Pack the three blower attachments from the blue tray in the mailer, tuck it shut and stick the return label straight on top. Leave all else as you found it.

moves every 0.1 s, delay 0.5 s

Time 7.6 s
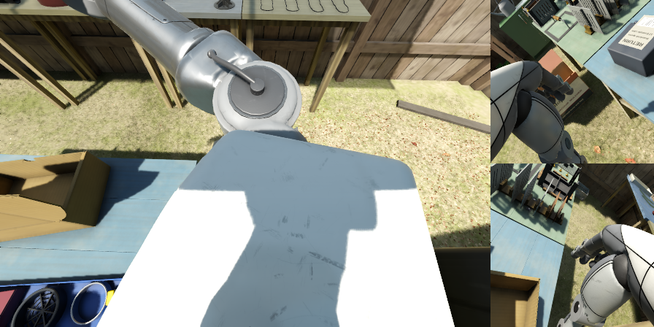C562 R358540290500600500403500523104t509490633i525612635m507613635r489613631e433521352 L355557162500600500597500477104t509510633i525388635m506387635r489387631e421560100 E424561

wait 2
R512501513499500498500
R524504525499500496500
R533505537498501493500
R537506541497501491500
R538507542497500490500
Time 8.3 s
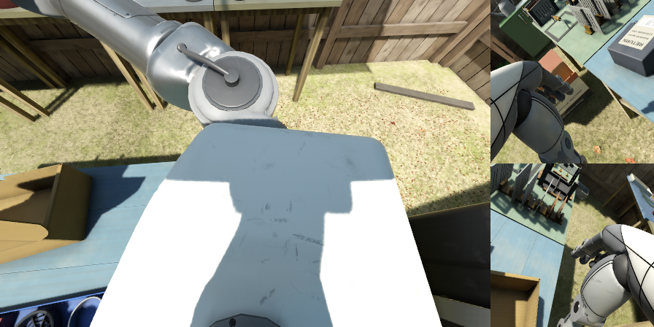C563 R351540273500600500401500511104t509490633i525612635m507613635r489613631e419520344 L364556146500600500599500489104t509510633i525388635m506387635r489387631e437560092 E417563

R538507542497500489500
R538507542497501488500
R539507542497501487500
R539507543496501487500
R538507542496501487500e542495523
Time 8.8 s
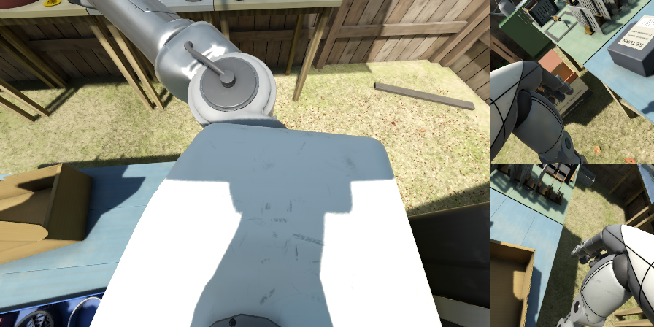C563 R365543288510599497401511512104t509490633i525612635m507613635r489613631e428522356 L364556146500600500599500489104t509510633i525388635m506387635r489387631e437560092 E417563

R538507542496501486500
R538507542497500486500
R538508543497500486500
R538508542496501487500
R538508542496501487500
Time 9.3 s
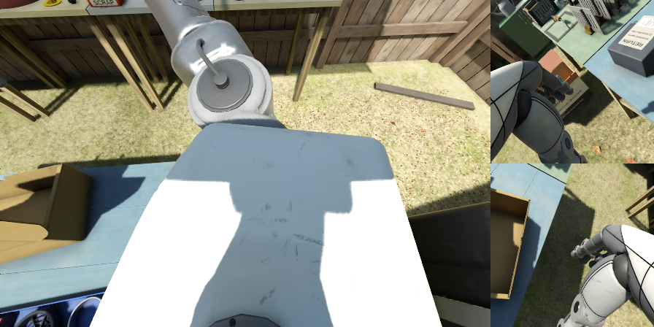C563 R385547309530595490406531512104t509490633i525612635m507613635r489613631e448523372 L364556146500600500599500489104t509510633i525388635m506387635r489387631e437560092 E417563

R538508542496501487500
R538508542497500487500
R539508542497500487500
R539508542497500488500
R539508542497501489500
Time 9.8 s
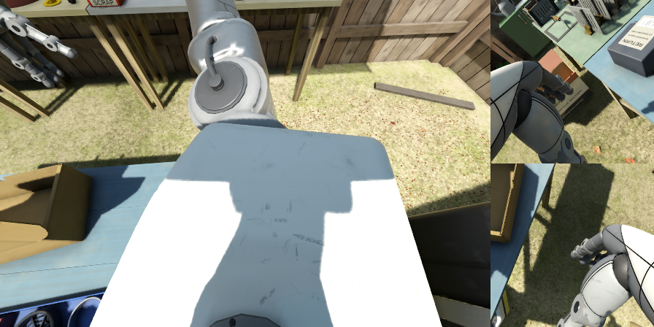C563 R405551330551584484416553510104t509490633i525612635m507613635r489613631e471520381 L364556146500600500599500489104t509510633i525388635m506387635r489387631e437560091 E417563

R539508541498500490500
R538508540498500491500
R533507535499500492500
R526505528499500494500
R515502516
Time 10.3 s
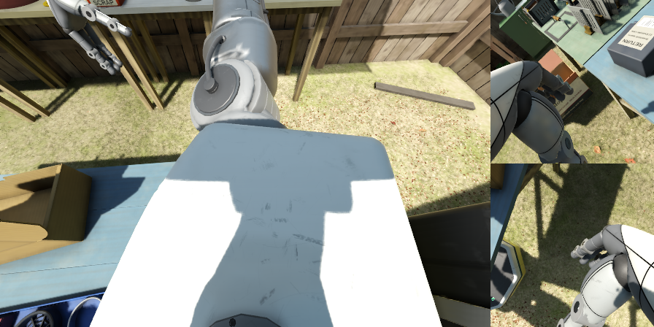C563 R425555351568570478429571507104t509490633i525612635m507613635r489613631e492516383 L364556146500600500599500489104t509510633i525388635m506387635r489387631e437560091 E417563

R506500505
hold
hold
hold
hold
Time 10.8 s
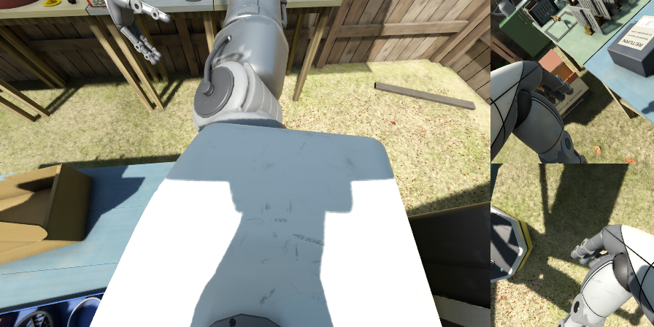C563 R442558369577559475440580504104t509490633i525612635m507613635r489613631e506510381 L364556146500600500599500489104t509510633i525388635m506387635r489387631e437560091 E417563

R502499499
hold
hold
hold
E506498
E525492
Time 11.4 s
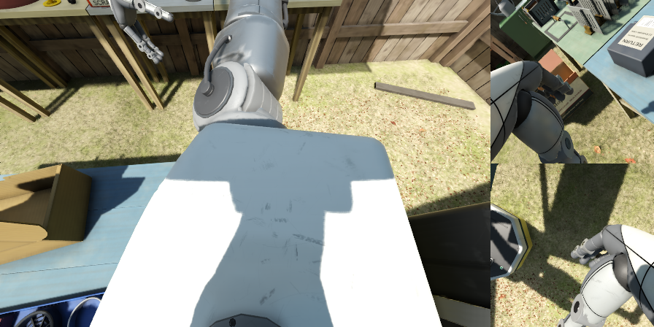C563 R442558369577559475440580504104t509490633i525612635m507613635r489613631e507510381 L364556146500600500599500489104t509510633i525388635m506387635r489387631e437560091 E417563

E554482
E587471
E617461
E640453
E656448
E662446
E659448
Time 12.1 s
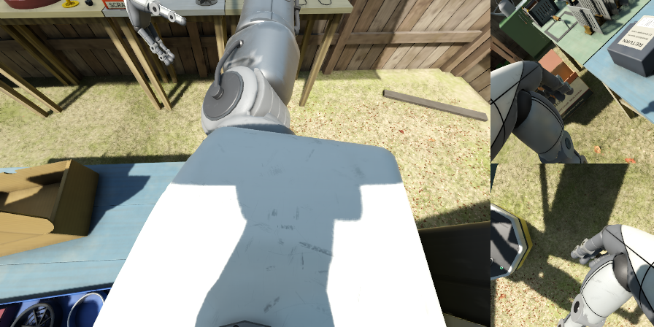C562 R454559373575559469440580509104t509490633i525612635m507613635r489613631e519510379 L357556157500600500598500481104t509510633i525388635m506387635r489387631e426560096 E422562

E645452
E623460
E593469
E558481
hold
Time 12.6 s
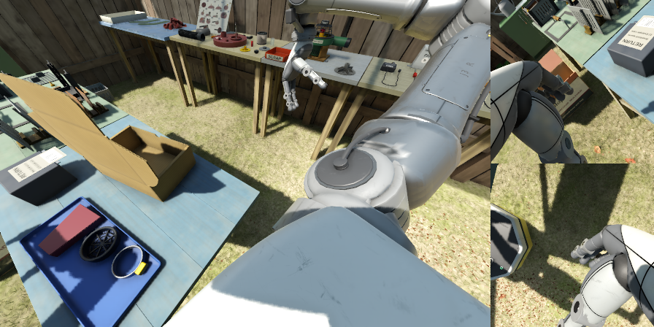C548 R557564364537559428461580546104t509490633i525612635m507613635r489613631e610515327 L343561263500600500562500421104t509510633i525388635m506387635r489387631e355565173 E462548

hold
hold
hold
hold
hold
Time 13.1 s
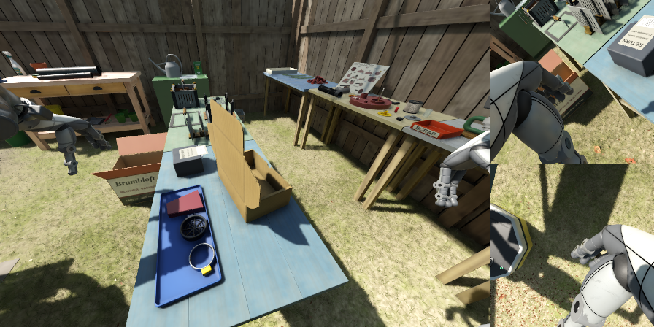C537 R625568303488559420495580560104t509490633i525612635m507613635r489613631e647520241 L392566345500600500504500400104t509510633i525388635m506387635r489387631e350570265 E498536

hold
B500499501
B501497503
R500499499 B502494505
B502492506
B502491507
B502491507
B502493506
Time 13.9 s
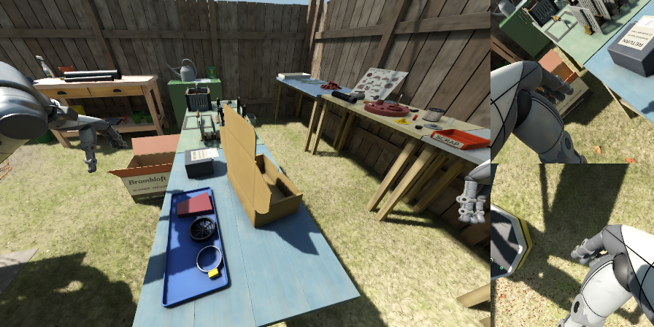C536 R628569298485559421497580560104t509490633i525612635m507613635r489613631e648520235 L397566349500600500500500400104t509510633i525388635m506387635r489387631e352570270 E500536

B502495504
hold
hold
hold
hold
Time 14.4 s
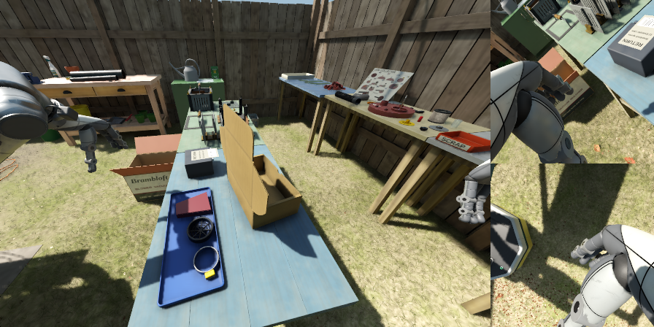C536 R628569298485559421497580560104t509490633i525612635m507613635r489613631e647520235 L397566349500600500500500400104t509510633i525388635m506387635r489387631e352570270 E500536

hold
hold
hold
hold
hold
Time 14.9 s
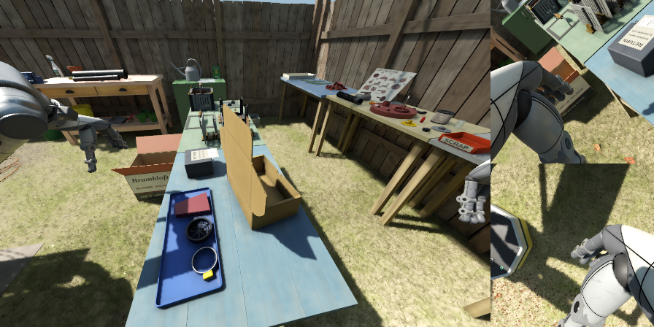C536 R628569298485559421497580560104t509490633i525612635m507613635r489613631e647520235 L397566349500600500500500400104t509510633i525388635m506387635r489387631e352570270 E500536

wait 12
B497500500
B486499499
B471498498
B457497497
B447496496
B440496495
B438496495
B440496496
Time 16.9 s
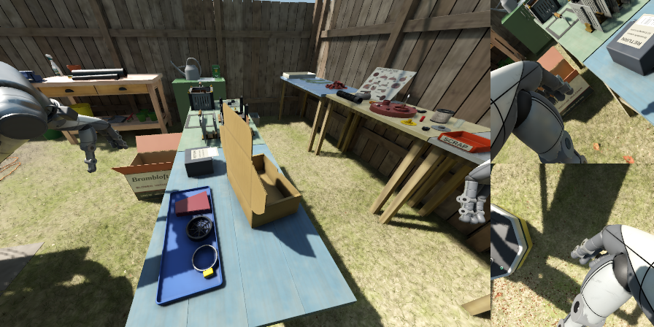C536 R628569297485559420497580560104t509490633i525612635m507613635r489613631e647520235 L397567349500600499500499400104t509510633i525388635m506387635r489387631e352570270 E500536

B447496496
B457497497
B471498498
B486499499
B496497501
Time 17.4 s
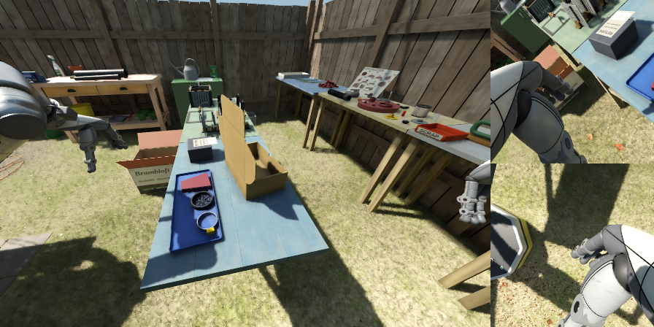C536 R628569298485559421497580560104t509490633i525612635m507613635r489613631e647520239 L397566349500600500500500400104t509510633i525388635m506387635r489387631e351570273 E500536

B501493506
B501486511
B500479516
B500472521
B501467527
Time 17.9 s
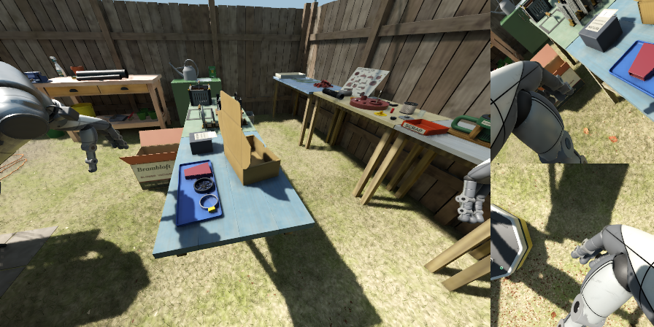C536 R628569298485559421497580560104t509490633i525612635m507613635r489613631e647521237 L397566350500600500500500400104t509510633i525388635m506387635r489387631e352570272 E500536

B500459534
B498453540
B498450542
B500446543
B504442544
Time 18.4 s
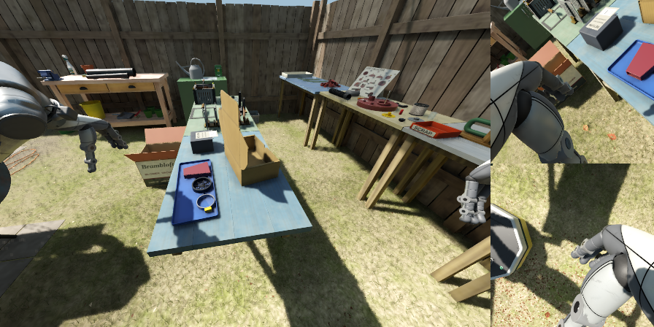C536 R628569297485559421497580560104t509490633i525612635m507613635r489613631e645520232 L397566349500600500500500400104t509510633i525388635m506387635r489387631e350570270 E500536

B506437548
B507433552
B505430555
B505429557
B504427558
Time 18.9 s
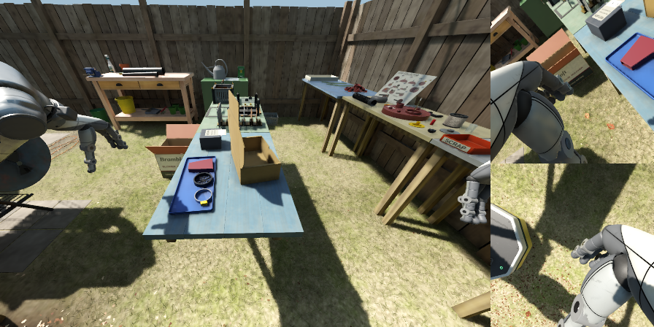C536 R629568298485560421498579561104t509490633i525612635m507613635r489613631e646520234 L398566350500600500500500400104t509510633i525388635m506387635r489387631e351570274 E500536

B505425559
B505423561
B505423562
B504423561
B504424560
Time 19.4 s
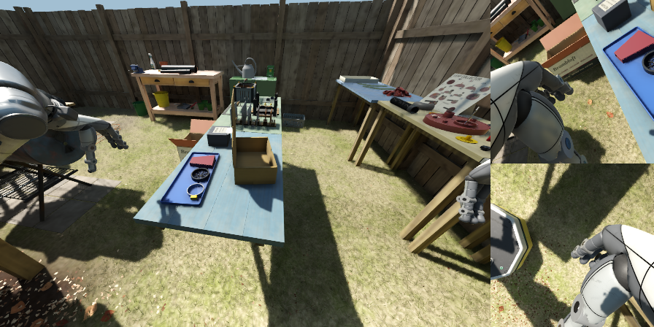C536 R629568298485559421497580560104t509490633i525612635m507613635r489613631e648520236 L397566350500600500500500400104t509510633i525388635m506387635r489387631e352570271 E500536

B504425559
B504428557
B504430556
B503434553
B503438550
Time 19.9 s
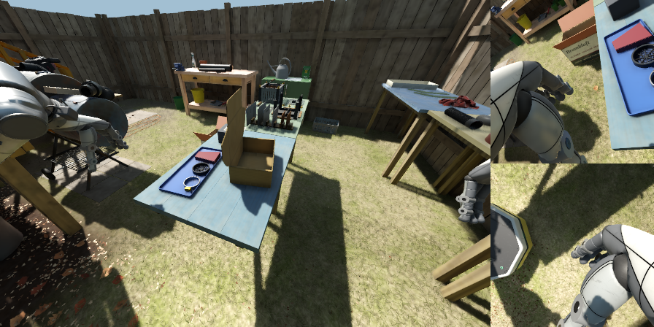C536 R628569298485559421497580560104t509490633i525612635m507613635r489613631e647520235 L397566350500600500500500400104t509510633i525388635m506387635r489387631e352570271 E500536

B503441547
B503445544
B502450539
B501455535
B501460531
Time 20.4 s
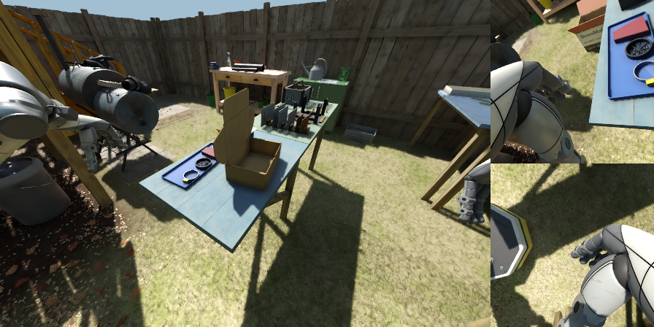C536 R628569298485559421497580560104t509490633i525612635m507613635r489613631e644520233 L397566350500600500500500400104t509510633i525388635m506387635r489387631e349570273 E500536

B501467527
B501473522
B500480516
B500486511
B500492506
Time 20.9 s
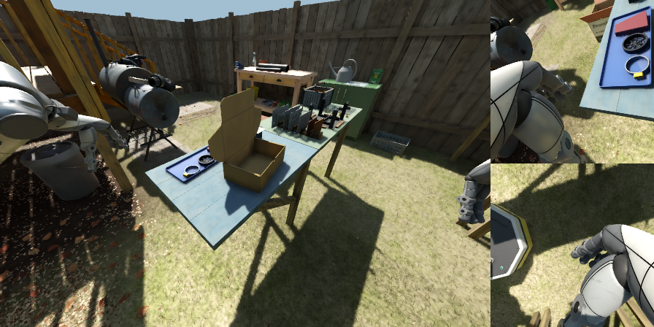C536 R628569298485559421497580560104t509490633i525612635m507613635r489613631e645520234 L397566349500600500500500400104t509510633i525388635m506387635r489387631e350570272 E500536

hold
hold
hold
hold
hold
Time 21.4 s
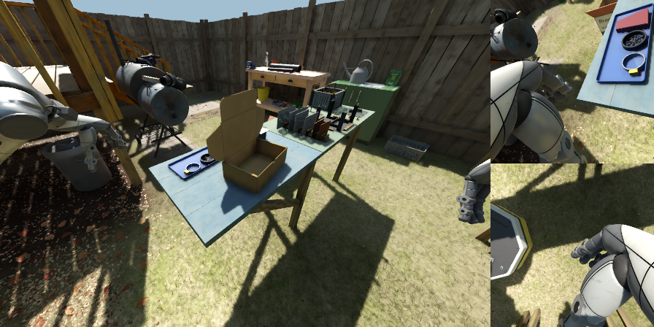C536 R628569298485559421497580560104t509490633i525612635m507613635r489613631e647520235 L397566349500600500500500400104t509510633i525388635m506387635r489387631e351570270 E500536

L511503512t500498500i500502500m500502500r500502500e502490508
L521507526t501495501i500505501m500505500r500505500e508489521
L528510537500502500500t501492500i500508500m500508500r500508500
L532512542501505501500t501491500i500509500m500510500r500510500
L535513544502508502500t502490500i500510500m500511500r500511500
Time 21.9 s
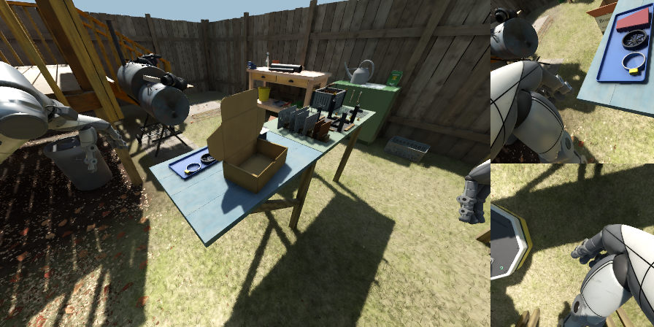C536 R629569298485559421497580560104t509490633i525612635m507613635r489613631e648520235 L397566349500600500500500400104t509510633i525388635m506387635r489387631e352570270 E500536

L536513544502510502500t500496500i500502500m500502500r500506500
L536513544502512502500t501483501i500509501m500505500r500505500
L535513544502513502500t500498500i500502500m500502500r500502500
L535512543502514503500t500496500i500502500m500502500r500502500
L535512544503515503500t500484498i499509499m500507499e538508533
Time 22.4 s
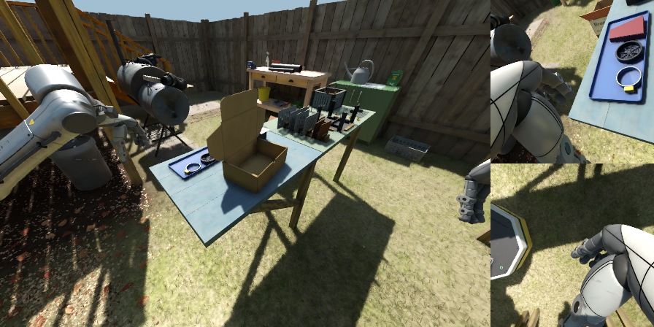C536 R628569298485559421497580560104t509490633i525612635m507613635r489613631e647520235 L408570363499600499497499400089t510501634i525397635m506396635r489395631e358568283 E500536

L535512544503515503500t500502500i500501500m500502500e541508532
L535513544502515502500
L535512544502515502500i501495500
L534512544503514503500
L534512544503513503500
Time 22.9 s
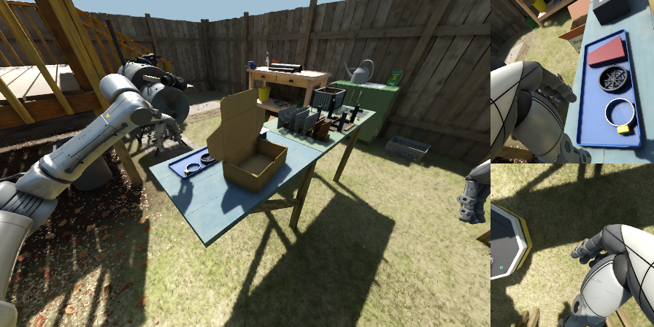C536 R628569297485559421497580560104t509490633i525612635m507613635r489613631e647520235 L428578389494600501474500404071t512491634i525404636m506403635r489403631e374571302 E500536

L535512544503512502500
L535512544502509501500
L533513543502507501500
L527514536
L520513526
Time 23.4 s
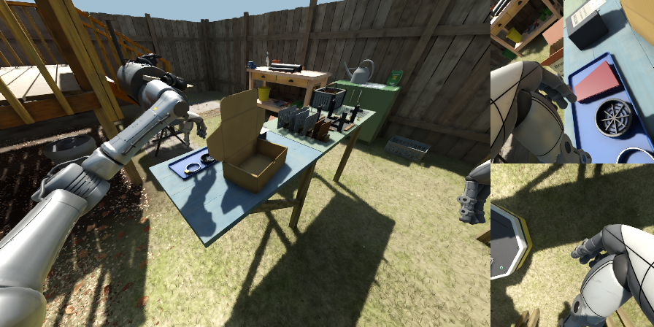C536 R628569297485559421497580560104t509490633i525612635m507613635r489613631e647520235 L445585412490599505449499414072t511493634i525405636m506405635r489404631e395571317 E500536

L511508513
L503503504
hold
hold
hold
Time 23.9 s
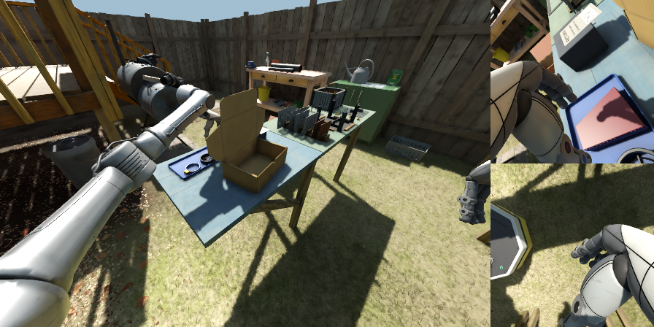C536 R628569297485559421497580560104t509490633i525612635m507613635r489613631e647520234 L461592433489599507439499421072t511493634i525405636m506405635r489404631e423562328 E500536

hold
L499498497
hold
L499498497
hold
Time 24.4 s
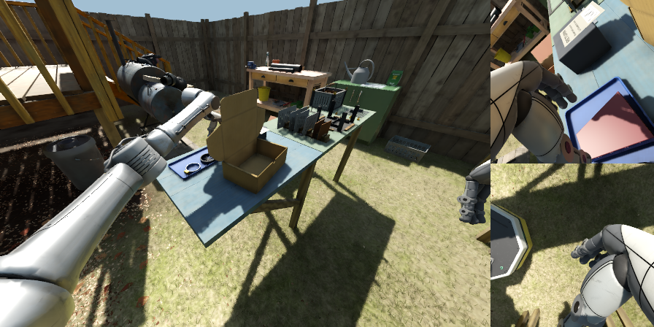C536 R628569297485559421497580560104t509490633i525612635m507613635r489613631e647520234 L463593436489599508439500421072t511493634i525405636m506405635r489404631e431560330 E500536

hold
hold
L495509493t500501500i500499500m500499500
L493520490
L496531494
L503532500i500501500m500502500r500502500
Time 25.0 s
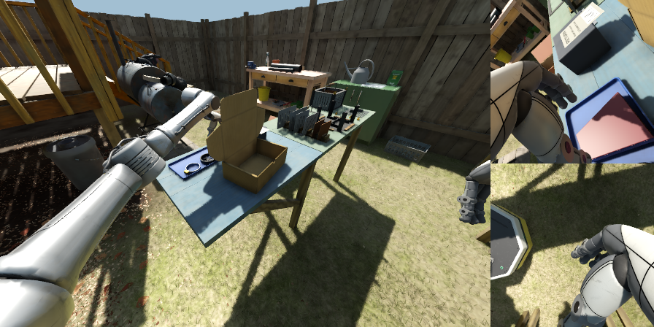C536 R628569297485559421497580560104t509490633i525612635m507613635r489613631e647520234 L463593436489599509439500421072t511493634i525405636m506405635r489404631e430560330 E500536

L505526501t501497500i500504500m500505500r500505500
L503516499r500505500
L499507498i500504500m500505500r500505500
L498503498t501497500i500504500m500505500r500505500
Lt501496500i500505500m500505500r500505500
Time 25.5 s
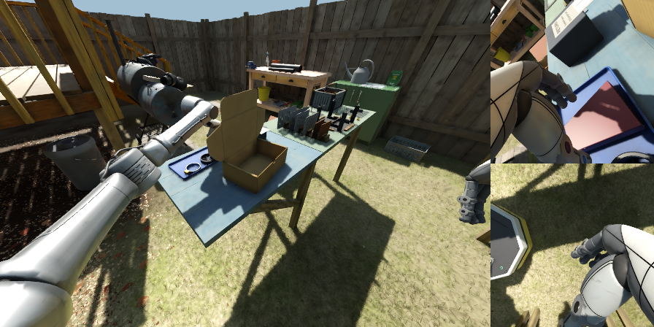C536 R628568297485559421497580560104t509490633i525612635m507613635r489613631e647520234 L462602434489599509439500421074t511494634i525404636m506404635r489404631e426567328 E500536

Li500505500m500505500r500505500
L500500498t501496500i500505500m500505500r500505500
Lt500501500i500499500m500505500r500505500
Lt500498500i500501500m501500500
Lt500492500i499504500m500500499
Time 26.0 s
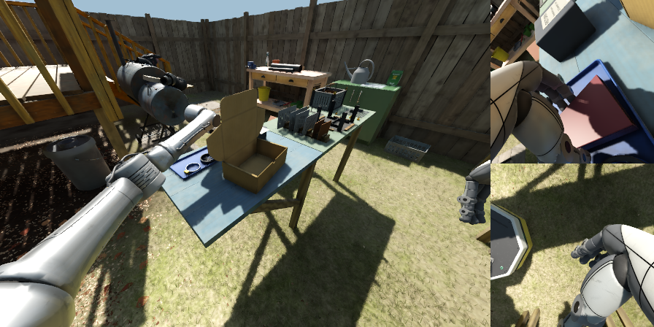C536 R628569297485559421497580560104t509490633i525612635m507613635r489613631e647520234 L463609434489599508439500421063t512490634i525410636m506412635r489412631e428570328 E500536

Lt501486499i499507499m500502499
Lt501486499i499507499m500504499
L499493499t501487499i500508499m500505500r500502500
L499481499t500488499
L496468493t500489499
L491458482t500489499i499507499m500504499e475490498
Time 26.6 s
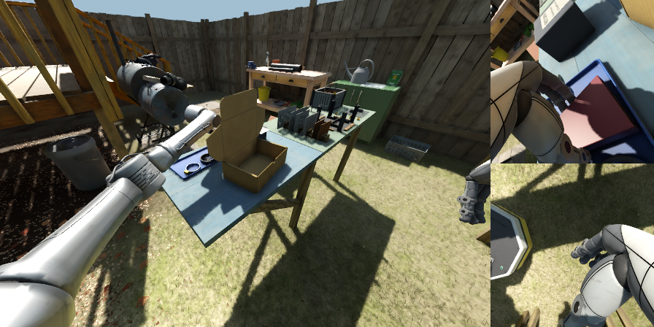C536 R628569297485559421497580560104t509490633i525612635m507613635r489613631e647520234 L463609434489599508439500421059t512489634i525413636m507415635r489418631e427571328 E500536

L485454473t500489499
L482454469500499500500t500488499i499506500m500503499
L482455468499498500500t501488499
L483456468499498500500t500489499
L484456467499498499500t500489499
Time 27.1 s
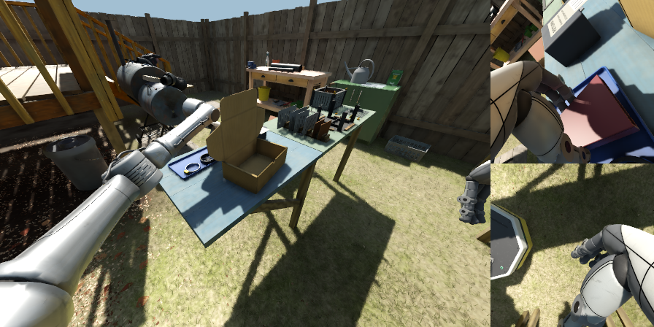C536 R628569297485559421497580560104t509490633i525612635m507613635r489613631e647520234 L462601433489599509439500421057t512488634i525413635m507416636r489419631e426568328 E500536

L485457465499497499500t500489499
L487458463499496500500t500489499i500506499
L491460460499496500500t500489499
L497463457499497500500t500489499
L503467454499497500500t500489500e486487494
